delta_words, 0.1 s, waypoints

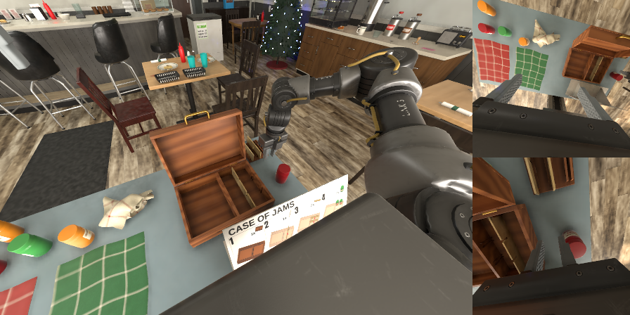R 147 524 475, 0 100 0, 90 0 44, 28. L -370 75 230, 0 100 0, 90 0 43, 110. Base. Head -26 49. Camera 671, 0 75 66, 100 0 0

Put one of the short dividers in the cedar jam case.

R left 4 down 4 away 60 tipaway 0 L left 1 B500500500 E502499
